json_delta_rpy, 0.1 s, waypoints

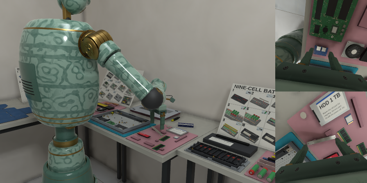R 391 -285 49, 0 -1 -100, -33 -94 1, 92. L 276 211 50, 0 0 -100, 100 0 0, 51. Base. Camera -538 -1045 506, 70 68 -22, 70 -71 1

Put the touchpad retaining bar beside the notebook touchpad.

{"right": {"position": {"x": 0.2, "y": -0.9, "z": -2.7}, "rotation": {"roll": 0.1, "pitch": 0.0, "yaw": -0.5}}, "left": {"rotation": {"roll": 0.0, "pitch": -0.1, "yaw": 0.2}}, "base": {"forward": 0.3, "left": -0.2, "turn_left": 0.0}}
